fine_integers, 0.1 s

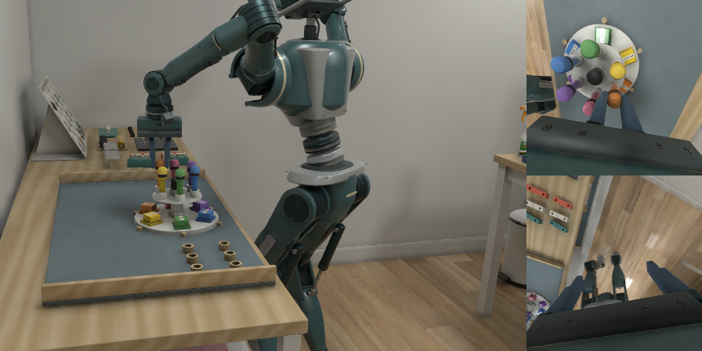R 378 -174 389, 0 0 -100, 0 -100 0, 110. L 113 535 163, 0 0 -100, 68 74 0, 23. Base. Camera -1005 1548 557, 59 -76 -27, -78 -62 4
37829,-17375,38919,-31415,-8,-1,11000,11335,53525,16320,-11408,-29236,36,2292,0,0,0

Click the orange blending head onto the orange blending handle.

37831,-17373,38903,-31415,-7,2,11000,11336,53526,15920,-11404,-29233,39,1351,-1,2,0
